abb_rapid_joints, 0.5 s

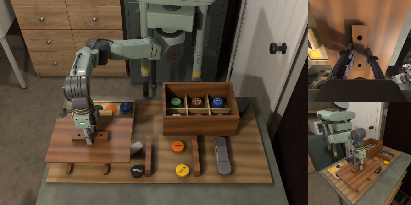R joints 57 106 -75 68 100 -110 -84, 774 -219 155, 0 1 -100, 99 14 0, 32. Torso joints 566. Base. Camera 1466 131 1097, -68 -11 -72, -15 99 -1
MoveAbsJ [57.2,106.1,-74.8,67.8,100.3,-109.9,-83.7], vmax, fine, tool0;
g_MoveTo 31.5;
Set_torso [566.3];
Set_base [0.0,0.0,0.0];

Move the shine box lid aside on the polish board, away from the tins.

MoveAbsJ [59.6,101.1,-78.7,63.9,95.3,-105.0,-92.0], vmax, fine, tool0;
g_MoveTo 0.0;
